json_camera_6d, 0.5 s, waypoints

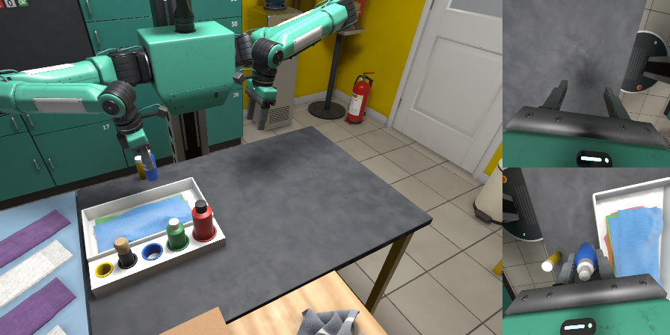R -300 -17 903, 15 73 66, 45 55 -70, 35. L 13 -148 981, -16 83 53, -45 -54 71, 66. Base. Camera 667, 1 -79 -61
{"right": {"position": [-0.300, -0.017, 0.903], "rotation": [0.879, -0.404, 0.253, 0.454, 0.547, -0.704], "gripper": 0.035}, "left": {"position": [0.013, -0.148, 0.981], "rotation": [-0.877, 0.129, -0.463, -0.454, -0.539, 0.710], "gripper": 0.066}, "base": [0.000, 0.000, 0.000]}

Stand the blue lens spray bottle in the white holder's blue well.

{"right": {"position": [-0.286, 0.035, 0.821], "rotation": [0.881, -0.400, 0.252, 0.452, 0.556, -0.697], "gripper": 0.032}, "left": {"position": [0.013, -0.148, 0.981], "rotation": [-0.877, 0.136, -0.461, -0.455, -0.547, 0.703], "gripper": 0.066}, "base": [0.000, 0.000, 0.000]}
